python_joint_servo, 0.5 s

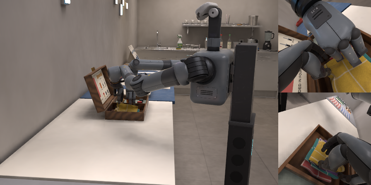R joints 53 59 -48 91 111 -80 -72, 557 -184 927, 1 0 -100, -30 96 0, 29, tips 17 24 124, 26 69 125, 6 70 125, -13 40 67. L joints 68 8 -51 59 70 -62 -20, 637 -160 933, -1 -1 -100, -30 95 -1, 29, tips 17 -24 123, 26 -70 125, 6 -70 124, -13 -40 67. Torso joints 662. Base. Camera -209 1616 1415, 37 -91 -21, -93 -38 1
right.servo_j([0.918, 1.027, -0.844, 1.584, 1.935, -1.397, -1.254])
right.gripper.move(0.029)
right.move_thumb(0.017, 0.024, 0.124)
right.move_index(0.026, 0.069, 0.125)
right.move_middle(0.006, 0.070, 0.125)
right.move_ring(-0.013, 0.040, 0.067)
left.servo_j([1.193, 0.141, -0.894, 1.038, 1.226, -1.073, -0.345])
left.gripper.move(0.029)
left.move_thumb(0.017, -0.024, 0.123)
left.move_index(0.026, -0.070, 0.125)
left.move_middle(0.006, -0.070, 0.124)
left.move_ring(-0.013, -0.040, 0.067)
torso.move(0.662)
base.move(0.000, 0.000, 0.000)

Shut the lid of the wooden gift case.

right.servo_j([0.899, 1.177, -0.792, 1.742, 1.984, -1.327, -1.071])
right.gripper.move(0.034)
right.move_thumb(0.017, 0.022, 0.124)
right.move_index(0.026, 0.072, 0.125)
right.move_middle(0.006, 0.072, 0.125)
right.move_ring(-0.013, 0.040, 0.066)
left.servo_j([1.112, 0.343, -0.884, 1.409, 1.149, -1.152, -0.082])
left.gripper.move(0.034)
left.move_thumb(0.017, -0.022, 0.123)
left.move_index(0.026, -0.072, 0.125)
left.move_middle(0.006, -0.073, 0.125)
left.move_ring(-0.014, -0.041, 0.066)
